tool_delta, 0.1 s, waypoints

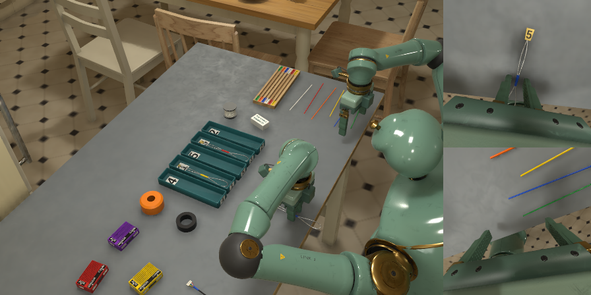R 339 981 1104, 0 100 1, 64 -1 77, 110. L 132 1020 795, 0 100 -1, 58 0 82, 24. Camera 1032, -4 70 72, 100 6 0

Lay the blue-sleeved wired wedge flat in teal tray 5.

R501499500501500500500 L500500501500500500476
